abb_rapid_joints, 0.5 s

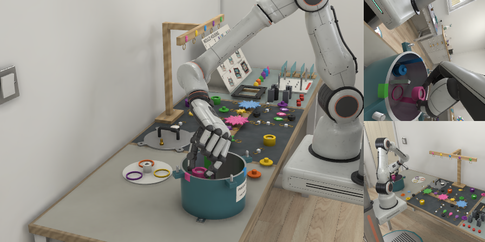R joints -28 14 117 28 83 160, 371 374 136, 15 54 -83, -96 26 0, 22, tips 20 36 177, 22 94 178, 9 63 90, -14 61 81, -31 59 73. Torso joints 460. Base. Camera -167 1509 790, 43 -82 -37, -89 -46 -3
MoveAbsJ [-28.2,13.9,116.9,27.5,83.3,160.0], vmax, fine, tool0;
g_MoveTo 21.9;
Set_thumb [20.0,35.7,176.5];
Set_index [21.8,94.5,177.8];
Set_middle [9.5,63.4,89.9];
Set_ring [-14.2,61.2,80.5];
Set_little [-31.0,58.8,72.9];
Set_torso [459.9];
Set_base [0.0,0.0,0.0];

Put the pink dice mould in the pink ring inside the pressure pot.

MoveAbsJ [-28.0,17.7,117.1,29.0,80.9,157.8], vmax, fine, tool0;
g_MoveTo 7.2;
Set_thumb [20.5,41.6,175.5];
Set_index [22.5,88.8,176.6];
Set_middle [9.5,63.3,90.0];
Set_ring [-14.3,61.4,80.4];
Set_little [-30.4,58.7,73.0];
Set_base [0.0,-0.3,0.0];
